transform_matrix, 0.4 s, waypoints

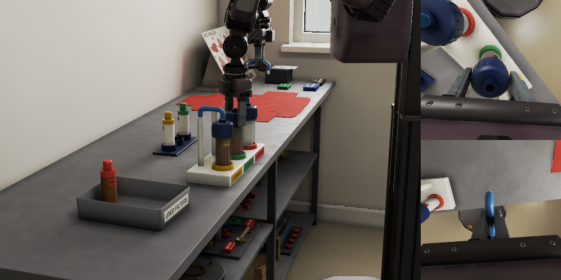R 339 -245 251, 1 0 -100, -31 -95 0, 11. L 410 75 148, 0 0 -100, -46 89 0, 65. Base. Camera 375 1831 582, 6 -96 -27, -100 -6 -1
right matrix: 0.952 -0.306 0.007 0.339 -0.306 -0.952 -0.003 -0.245 0.007 0.001 -1.000 0.251; gripper: 0.011
left matrix: -0.887 -0.461 0.002 0.410 -0.461 0.887 0.003 0.075 -0.003 0.002 -1.000 0.148; gripper: 0.065
base: 0.000 0.000 0.000

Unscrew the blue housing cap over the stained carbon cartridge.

right matrix: 0.954 -0.299 0.006 0.339 -0.299 -0.954 0.000 -0.245 0.006 -0.002 -1.000 0.251; gripper: 0.000
left matrix: -0.884 -0.467 0.002 0.410 -0.467 0.884 0.003 0.076 -0.003 0.001 -1.000 0.147; gripper: 0.049
base: 0.001 0.000 0.000
